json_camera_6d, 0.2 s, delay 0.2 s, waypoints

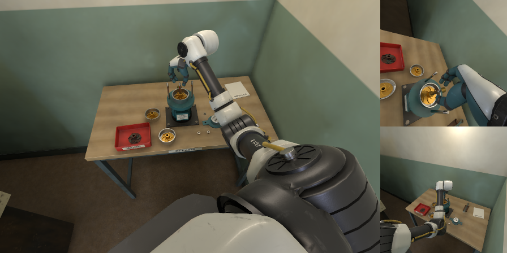R -47 -195 757, 0 58 81, -81 -48 34, 31, tips 15 23 124, 24 68 125, 7 69 125, -10 42 59, -21 39 54. Base. Head -36 54. Camera 732, 0 -59 -81
{"arm": {"position": [-0.047, -0.195, 0.757], "rotation": [-0.587, 0.656, -0.474, -0.810, -0.479, 0.339], "gripper": 0.031, "thumb": [0.015, 0.023, 0.124], "index": [0.024, 0.068, 0.125], "middle": [0.007, 0.069, 0.125], "ring": [-0.010, 0.042, 0.059], "little": [-0.021, 0.039, 0.054]}, "base": [0.000, 0.000, 0.000], "head": [-0.630, 0.934]}

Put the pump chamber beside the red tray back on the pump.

{"arm": {"position": [-0.046, -0.206, 0.742], "rotation": [-0.590, 0.655, -0.473, -0.808, -0.481, 0.342], "gripper": 0.031, "thumb": [0.015, 0.024, 0.125], "index": [0.023, 0.069, 0.125], "middle": [0.007, 0.071, 0.125], "ring": [-0.010, 0.041, 0.064], "little": [-0.021, 0.039, 0.059]}, "base": [0.000, 0.000, 0.000], "head": [-0.630, 0.934]}
